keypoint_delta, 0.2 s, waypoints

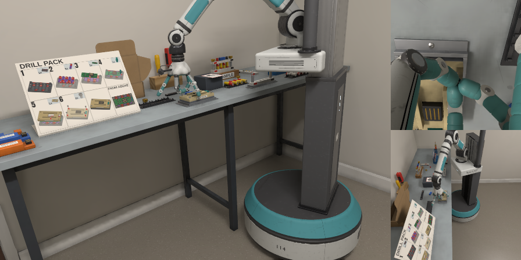R -92 314 1389, 0 100 0, 28 0 96, 3, tips 0 -9 133, 102 -33 139, 6 8 133, -6 6 133, -94 -31 143. Base. Camera 1183, -3 34 94, 100 8 0

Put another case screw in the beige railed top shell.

R500502500501501503499501495t500504497i500500500m497497497r502499498l499500500
